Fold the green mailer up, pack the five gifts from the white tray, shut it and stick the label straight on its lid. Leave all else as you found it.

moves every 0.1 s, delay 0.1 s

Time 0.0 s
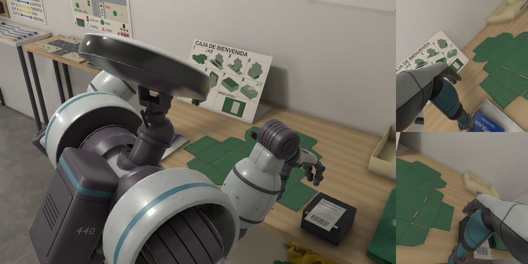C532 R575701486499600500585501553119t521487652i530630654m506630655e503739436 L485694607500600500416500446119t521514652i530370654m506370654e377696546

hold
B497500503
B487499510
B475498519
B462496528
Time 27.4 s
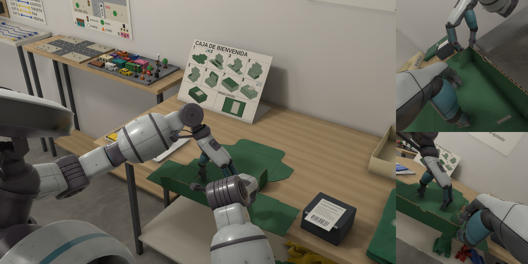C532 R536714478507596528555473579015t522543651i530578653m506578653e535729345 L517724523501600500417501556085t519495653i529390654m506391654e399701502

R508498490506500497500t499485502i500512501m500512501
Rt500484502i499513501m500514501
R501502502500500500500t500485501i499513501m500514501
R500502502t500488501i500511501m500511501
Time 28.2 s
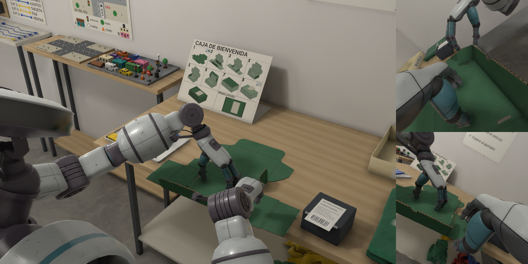C532 R538713476510594533554467577061t521517653i530599655m506599654e535729339 L517724523501600500417501556085t519495653i529390654m506391654e399701502

R500497473501500498500t500499500e504496469
R507498468506501495500t500497500i500503500m500503500e500496453
R519504481513501489500t500496500i500504500m500504500e491502448
R529513497517501483500t500497500i500502500m500503500e478510452
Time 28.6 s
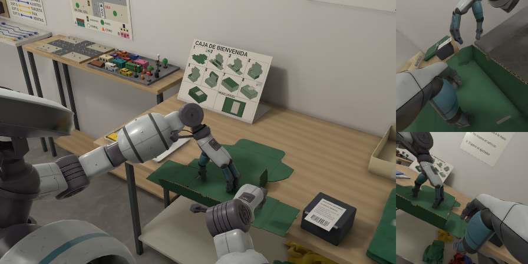C532 R541712466518589542552455573066t521515653i530602655m506601654e534729323 L517724523501600500417501556085t519495653i529390654m506391654e399701502

R534518506520502480500t500495500i500504500m500505500e466518460
R532523509519502482500t500498500i500502500m500502500e457524471
R526529508516501486500t500495500i500505500m500505500e453528483
R521527513511500491500t501493500i500507500m500507500e462524498
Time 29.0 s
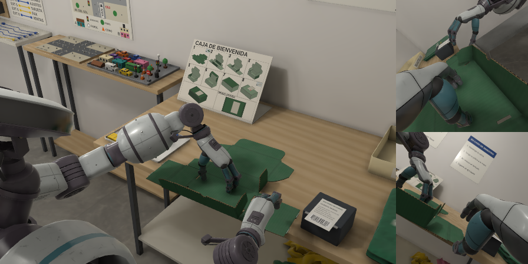C532 R555721469540568562537426556076t521510653i530606655m506607654e519737311 L517724523501600500417501556085t519495653i529390654m506391654e399701502

R518517521506500495500m500506500e483514514
R516499521e502503520
R511484513501501500500t500498500e513495515
R506471506502502503500e514494513
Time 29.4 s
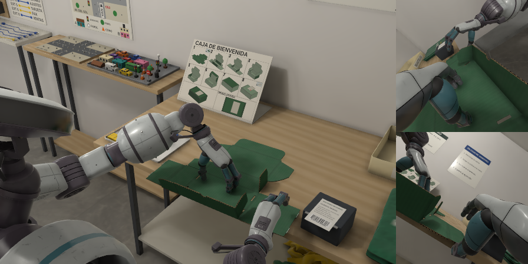C532 R561720475542564564535423554087t522504653i530611655m506611654e517739317 L517724523501600500417501557085t520495653i529390654m506391654e399701502

R502465504503504506500e508499517
R498464507503505507500
R493465511503506508500t499503500
R488468515501506508500
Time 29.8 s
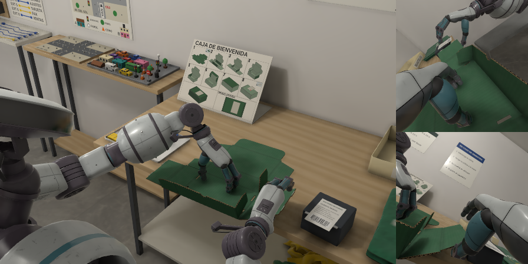C532 R559705477540565565546425547089t521502653i530611655m506611654e519740326 L517724523501600500417501556085t519495653i529390654m506391654e399701502

R483471518500505507500
R479477521499504505500t501503500e495504544
R475483522499503504500e492504542
R474488521499501503500t502503501
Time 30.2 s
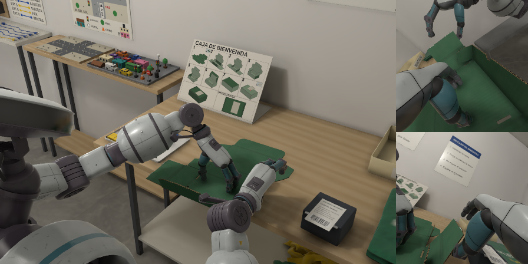C532 R551694485539568562554429544086t520505653i530611655m506611654e517742344 L517724523501600500417501556085t519495653i529390654m506391654e399701502

R475492520499500502500
R489498510
R511505495500500499500
R528514482500499498500t502500500
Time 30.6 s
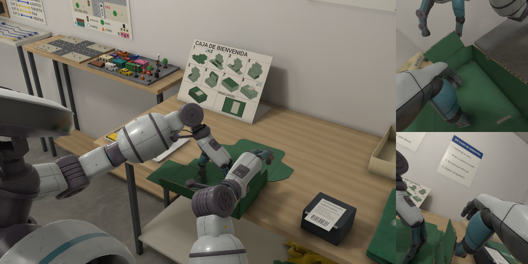C532 R546693489538569562555429545084t521507654i530611655m506611654e515742350 L517724523501600500418501557085t520495653i529389654m506391654e399701502

R532521478501498497500t501499500e514494453
R529527479501496495500t501498500
R526532480501495493500
R520528485500496494500
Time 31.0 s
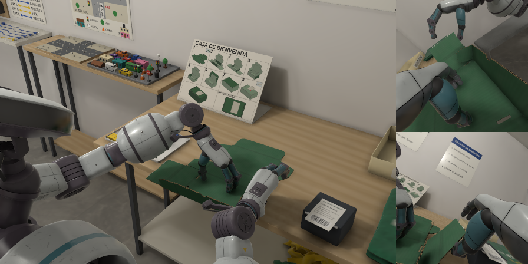C532 R558702479540566564547425547085t522506654i530611655m506611654e519740329 L517724523501600500417501556085t519495653i529390654m506391654e399701502

R510516493500498497500t499499499
hold
hold
hold
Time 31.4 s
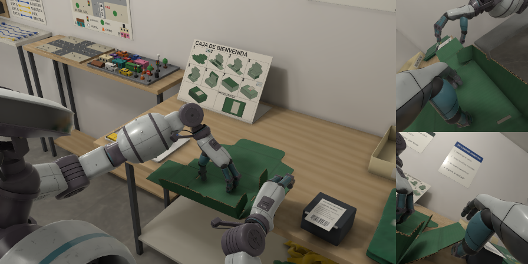C532 R560706477540564565545424547086t521505653i530611655m506611654e519739324 L517724523501600500417501557085t519495653i529390654m506391654e399701502

hold
R493499487 L499496500m500499501
R484494474e495499475 L499478500t502496501i501502500m500502501
R482476476e504495485 L499458499500499500500t501498500i500501500m500501500
R484458487499500499500e518489504 L496449498500497500500t501492500i500504500m500503499
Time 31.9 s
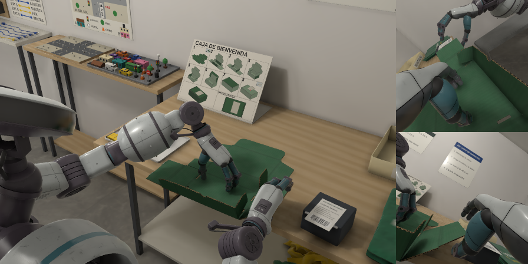C532 R556704470540565565545424548086t521504653i530611655m506611654e518739318 L517719524500600500417500556081t521493653i530391655m506391655e400698504

R486459500496495499500e536477511 L489457497500491498500t500499500i500502500m500501500
R487472510492488498500 L481472495500485496500t500499500i500501500
R488487518488481497500 L471484492500478493500t500492500i500506500m500504500
R488496522486476496500 L466489489500473491500t500499500i500502500m500501500
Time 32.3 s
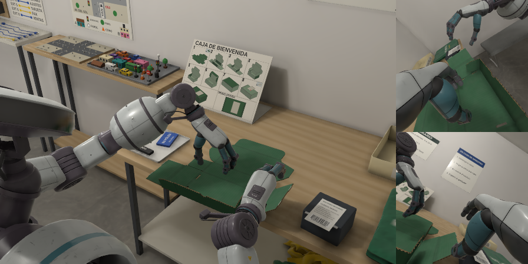C532 R549690473533570564534428561086t521504653i530611655m506611654e537725321 L510702521506600501408505538075t521488653i530394655m506393654e389699506

R489503524484474496500e555442507 L462493488499471491500t500497500i500502500m500501500
R490506525483473496500e540455519 L462494487499471491500t500503500m500501500
R490507527482472496500e526471532 L462496488500470491500m500501500
R490506528483471496500e517481543 L462496488500470491500
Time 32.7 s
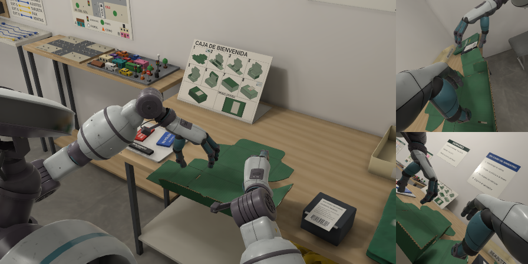C532 R544692483516583554503445583086t521504653i530611655m506611654e554707329 L495699517517598506402518496071t521487653i530396655m506395654e365709500

R489505528483471496500e516478549 L462496487500471491500
R488506528483471496500e516472553 L462495486500471491500
R488505529482472496500e513471559 L463495486500470491500
R487506529482472496500t500501500i500499500m500499500 L463496487500470491500
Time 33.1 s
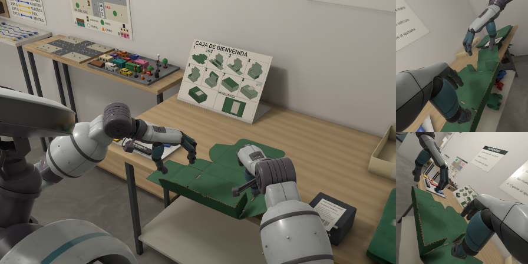C532 R539695494503593536464468588086t521504653i530611655m506611654e561697350 L479696512526595515416530456072t521488653i530396655m506395654e349718490

R487507530483472496500 L464496488500470492500
R487508529483473496500 L464497488500471493500
R488512527484476496500 L469506487501475494500
R488516524486479496500 L475514489501481496500
